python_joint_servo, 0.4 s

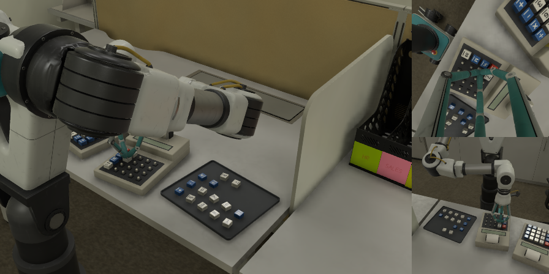R joints 63 6 -92 109 61 -94 96, 388 158 55, 1 0 -100, 99 11 1, 0, tips 0 -7 199, 6 2 199, -5 1 199. Torso joints 378. Camera -344 -670 821, 67 50 -55, 61 -79 1
arm.servo_j([1.102, 0.100, -1.606, 1.894, 1.069, -1.646, 1.672])
arm.gripper.move(0.000)
arm.move_thumb(0.000, -0.007, 0.199)
arm.move_index(0.006, 0.002, 0.199)
arm.move_middle(-0.005, 0.001, 0.199)
torso.move(0.378)

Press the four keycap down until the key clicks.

arm.servo_j([1.110, 0.117, -1.596, 1.926, 1.084, -1.663, 1.682])
arm.move_thumb(0.000, -0.007, 0.198)
arm.move_index(0.005, 0.002, 0.198)
arm.move_middle(-0.004, 0.001, 0.198)
